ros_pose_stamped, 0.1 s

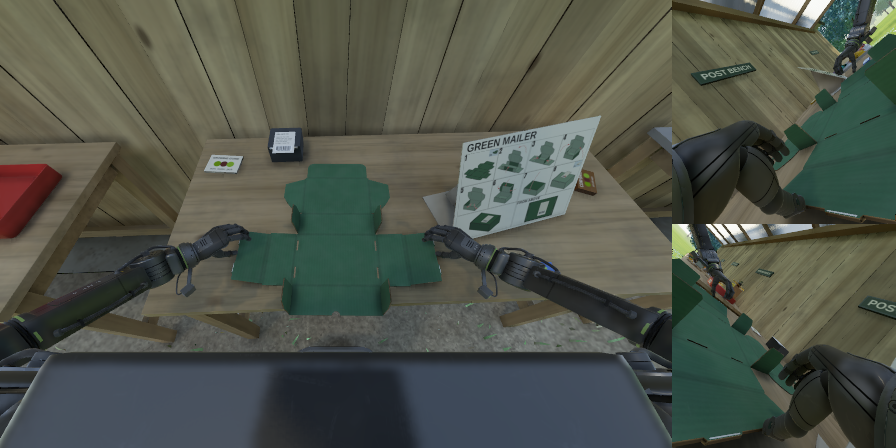R 419 -267 881, 38 44 -81, 52 62 58, 47, tips 9 6 104, 18 66 105, 3 66 105, -10 66 102, -23 68 92. L 423 264 881, 37 -44 -81, -52 63 -58, 48, tips 9 -5 104, 18 -66 105, 3 -66 105, -10 -67 102, -23 -68 92. Base. Head 0 58. Camera 121 0 1473, 53 0 -85, 0 -100 0
right_pose: {position: {x: 0.4194, y: -0.2669, z: 0.8812}, orientation: {x: 0.327, y: 0.894, z: 0.286, w: 0.107}}
right_gripper: {position: 0.0472}
right_thumb: {thumb_x: 0.0089, thumb_y: 0.0059, thumb_z: 0.1041}
right_index: {index_x: 0.0176, index_y: 0.0658, index_z: 0.1053}
right_middle: {middle_x: 0.0034, middle_y: 0.0658, middle_z: 0.1052}
right_ring: {ring_x: -0.0104, ring_y: 0.0662, ring_z: 0.1023}
right_little: {little_x: -0.0230, little_y: 0.0681, little_z: 0.0921}
left_pose: {position: {x: 0.4227, y: 0.2637, z: 0.8809}, orientation: {x: -0.322, y: 0.896, z: -0.286, w: 0.106}}
left_gripper: {position: 0.0478}
left_thumb: {thumb_x: 0.0087, thumb_y: -0.0053, thumb_z: 0.1040}
left_index: {index_x: 0.0177, index_y: -0.0656, index_z: 0.1053}
left_middle: {middle_x: 0.0034, middle_y: -0.0659, middle_z: 0.1053}
left_ring: {ring_x: -0.0104, ring_y: -0.0665, ring_z: 0.1022}
left_little: {little_x: -0.0228, little_y: -0.0682, little_z: 0.0921}
base: {forward: 0.0000, left: 0.0000, turn_left: 0.000}
head: {pan: 0.000, tilt: 1.011}

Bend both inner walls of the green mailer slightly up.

right_pose: {position: {x: 0.4193, y: -0.2378, z: 0.9118}, orientation: {x: 0.328, y: 0.893, z: 0.291, w: 0.106}}
right_gripper: {position: 0.0334}
right_thumb: {thumb_x: 0.0169, thumb_y: 0.0169, thumb_z: 0.1041}
right_index: {index_x: 0.0176, index_y: 0.0660, index_z: 0.1054}
right_middle: {middle_x: 0.0034, middle_y: 0.0660, middle_z: 0.1053}
right_ring: {ring_x: -0.0104, ring_y: 0.0661, ring_z: 0.1023}
right_little: {little_x: -0.0230, little_y: 0.0688, little_z: 0.0921}
left_pose: {position: {x: 0.4225, y: 0.2346, z: 0.9105}, orientation: {x: -0.322, y: 0.895, z: -0.290, w: 0.105}}
left_gripper: {position: 0.0342}
left_thumb: {thumb_x: 0.0157, thumb_y: -0.0163, thumb_z: 0.1050}
left_index: {index_x: 0.0176, index_y: -0.0660, index_z: 0.1054}
left_middle: {middle_x: 0.0034, middle_y: -0.0660, middle_z: 0.1053}
left_ring: {ring_x: -0.0105, ring_y: -0.0671, ring_z: 0.1022}
left_little: {little_x: -0.0229, little_y: -0.0688, little_z: 0.0921}
base: {forward: -0.0001, left: 0.0000, turn_left: 0.000}
head: {pan: -0.002, tilt: 1.010}
